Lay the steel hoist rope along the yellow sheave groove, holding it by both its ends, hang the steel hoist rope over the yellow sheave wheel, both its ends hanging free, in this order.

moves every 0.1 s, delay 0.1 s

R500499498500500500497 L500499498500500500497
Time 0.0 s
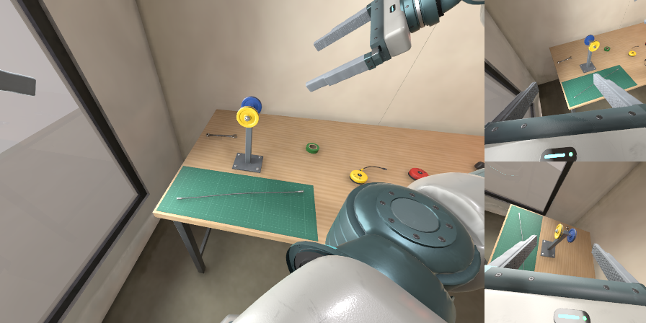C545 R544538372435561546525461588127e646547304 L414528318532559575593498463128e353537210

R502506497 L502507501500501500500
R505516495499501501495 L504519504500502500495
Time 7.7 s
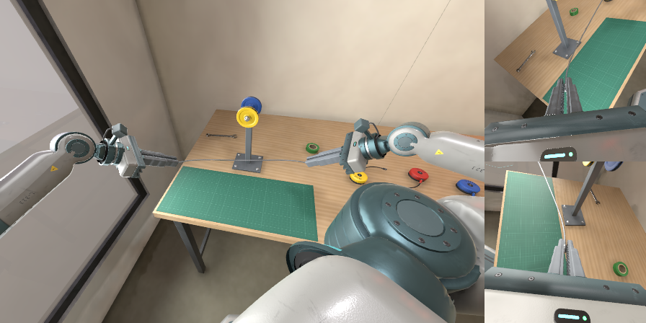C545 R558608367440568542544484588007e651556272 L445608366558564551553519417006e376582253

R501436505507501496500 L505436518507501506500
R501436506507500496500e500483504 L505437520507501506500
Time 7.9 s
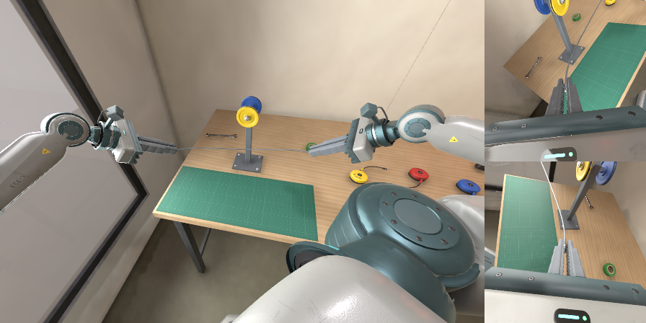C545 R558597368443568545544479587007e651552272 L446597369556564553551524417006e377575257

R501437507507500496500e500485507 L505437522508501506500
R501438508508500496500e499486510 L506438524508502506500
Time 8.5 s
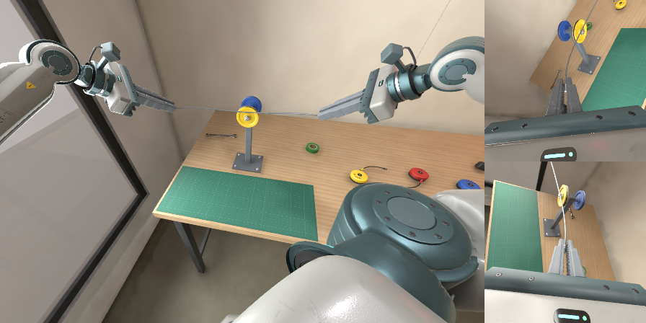C545 R558567373449566556542463583007e650543276 L449567383550562560544542421006e385555268

R500478514509500495500 L508479522509501508500
R500490511 L505490513507501505500
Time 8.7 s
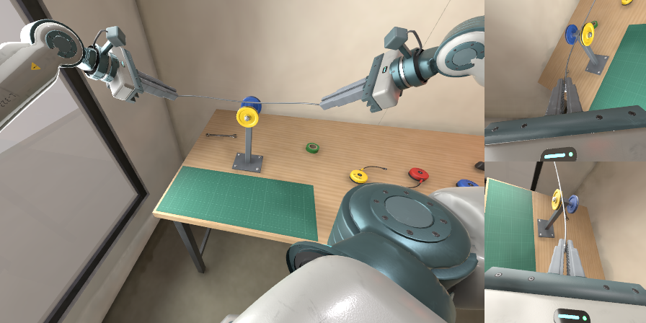C545 R558563376451564559541457581007e650541278 L450562388547562563541548422006e389551271

R500495505504501499500 L502496505
hold
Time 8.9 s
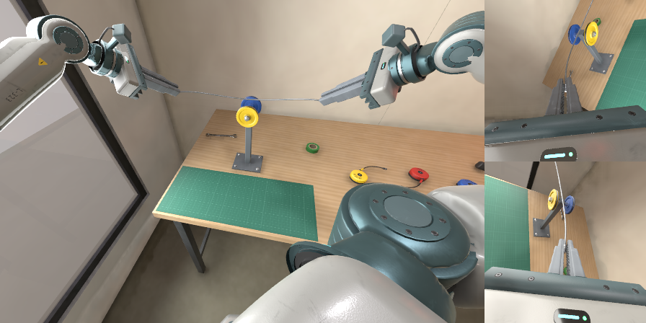C545 R558562377452563561541455579007e650541279 L451561389546560565540551424006e389551272

hold
hold
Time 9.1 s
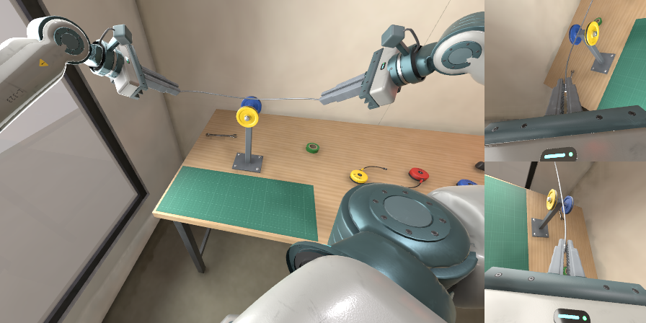C545 R558562377452563562541454579007e650541278 L451561389546560565540552424006e389551272

hold
R500499499
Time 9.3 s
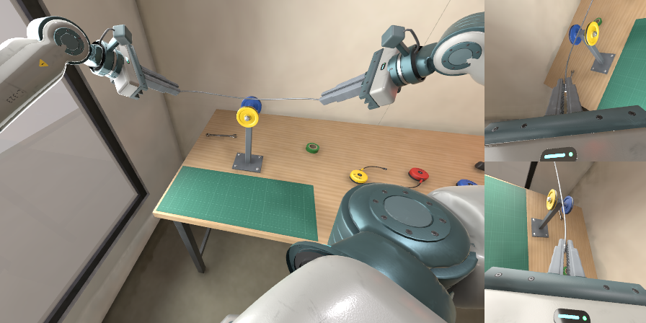C545 R558562377452563562541454579007e650541278 L451561390546560565540552424006e389551272

hold
hold
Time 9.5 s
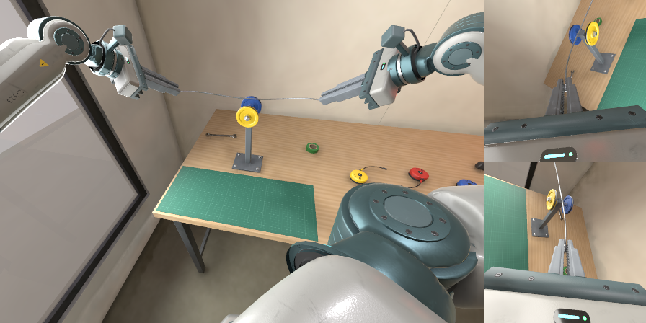C545 R558562377452563562541454579007e650541278 L451561389546560565540552424006e389551272

hold
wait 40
R500503498 L500503498
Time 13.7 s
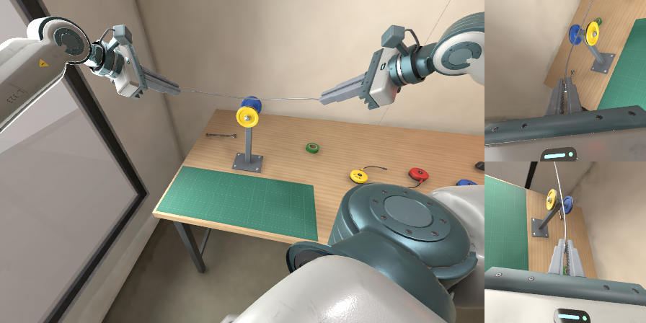C545 R558562377452563562541454579007e650541279 L451561389546560565540552424006e389551272

R500508498 L500508498
R500512498 L500512498
